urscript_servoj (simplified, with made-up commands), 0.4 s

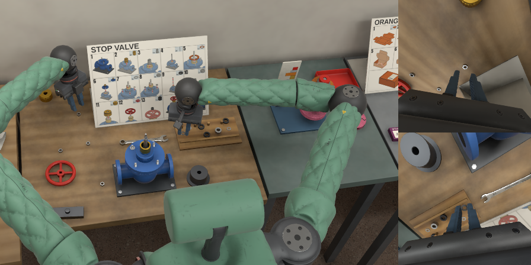R joints 95 45 -98 117 -90 84 -87, 683 -143 859, 0 0 -100, 37 93 0, 15. L joints 98 34 -109 78 -68 80 -107, 900 188 834, -17 -12 -98, 56 -83 0, 25. Torso joints 545. Base. Camera -459 309 2437, 56 -25 -79, -29 -95 10
right: servoj([1.6526, 0.7898, -1.7088, 2.0373, -1.5659, 1.4686, -1.5159])
right: rq_move(221)
left: servoj([1.7174, 0.5864, -1.9075, 1.3584, -1.1922, 1.3965, -1.8590])
left: rq_move(197)
set_torso([0.545])
set_base([0.000, 0.000, 0.0000])

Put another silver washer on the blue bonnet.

right: servoj([1.7481, 0.6829, -1.6656, 2.0905, -1.4556, 1.5164, -1.0834])
right: rq_move(232)
left: servoj([1.7216, 0.5872, -1.9061, 1.3594, -1.1900, 1.4007, -1.8581])
set_torso([0.541])
set_base([0.000, 0.000, -0.0004])
